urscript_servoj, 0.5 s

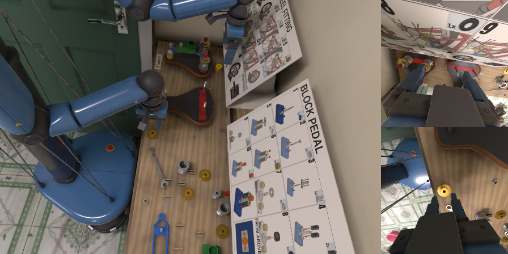R joints -28 -5 106 0 -101 -62, 367 -64 77, 0 0 -100, 100 0 0, 33. L joints -3 32 81 0 -114 3, 610 185 225, 0 0 -100, 0 -100 0, 94. Torso joints 815. Base. Camera 432 -544 865, 7 52 -85, 99 3 11
servoj([-0.4852, -0.0849, 1.8499, 0.0019, -1.7636, -1.0847]) # right
rq_move(166) # right
servoj([-0.0570, 0.5671, 1.4194, 0.0003, -1.9870, 0.0571]) # left
rq_move(0) # left
set_torso([0.815])
set_base([0.000, 0.000, 0.0000])

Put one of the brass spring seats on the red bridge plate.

servoj([-0.4837, -0.0919, 1.8320, 0.0009, -1.7386, -1.0859]) # right
servoj([-0.0577, 0.5662, 1.4215, -0.0004, -1.9877, 0.0575]) # left
set_base([0.000, 0.000, -0.0001])
